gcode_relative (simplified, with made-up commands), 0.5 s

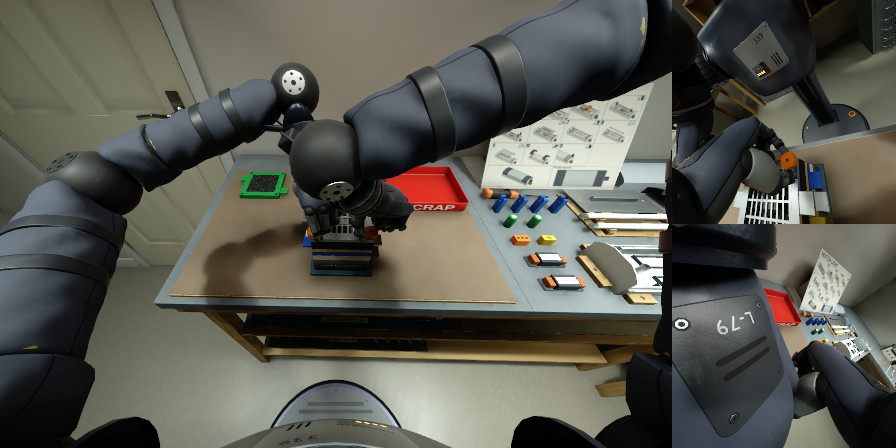R 394 -64 154, 0 0 -100, 65 -76 0, 11, tips 15 29 124, 15 68 125, 6 44 74, -10 40 66, -21 39 59. L 398 39 155, 0 0 -100, 94 34 0, 10, tips 16 -29 124, 15 -64 125, 7 -44 71, -10 -40 63, -21 -40 57. Base. Head 0 48. Camera 129 0 467, 67 0 -74, 0 -100 0

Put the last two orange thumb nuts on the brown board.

T1 G91 G1 X0.9 Y-0.2 Z0.4 A0.1 B-0.2 C46.4 S0.0
T1 M100 (thumb) -0.5 4.6 -1.3
T1 M100 (index) 0.1 -3.8 -1.1
T1 M100 (middle) 0.0 0.1 -4.2
T1 M100 (ring) 0.1 -0.1 -5.2
T1 M100 (little) 1.3 0.1 -4.3
T2 G91 G1 X-0.2 Y-0.6 Z-0.6 A-0.1 B-0.2 C46.2 S0.0
T2 M100 (thumb) -0.4 1.0 0.4
T2 M100 (index) -0.7 -1.5 1.0
T2 M100 (middle) 0.1 -0.2 -5.6
T2 M100 (ring) 0.2 -0.3 -4.2
T2 M100 (little) -0.1 -1.6 -3.8
